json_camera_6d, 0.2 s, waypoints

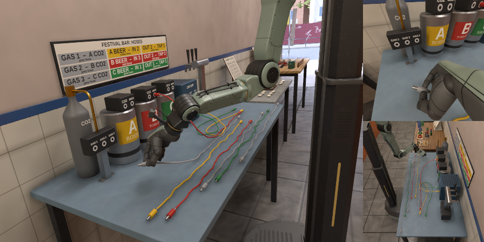R -123 162 894, -34 94 -10, -35 -3 94, 1, tips 22 41 128, 25 68 130, 8 55 75, -14 52 67. Base. Camera 1309, -9 -95 -31
{"arm": {"position": [-0.123, 0.162, 0.894], "rotation": [-0.874, -0.351, -0.336, -0.349, -0.026, 0.937], "gripper": 0.001, "thumb": [0.022, 0.041, 0.128], "index": [0.025, 0.068, 0.130], "middle": [0.008, 0.055, 0.075], "ring": [-0.014, 0.052, 0.067]}, "base": [0.000, 0.000, 0.000]}

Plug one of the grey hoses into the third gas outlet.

{"arm": {"position": [-0.142, 0.141, 0.905], "rotation": [-0.907, -0.399, -0.135, -0.159, 0.027, 0.987], "gripper": 0.000, "thumb": [0.026, 0.064, 0.115], "index": [0.030, 0.047, 0.116], "middle": [0.008, 0.055, 0.075], "ring": [-0.014, 0.052, 0.067]}, "base": [0.000, 0.000, 0.000]}
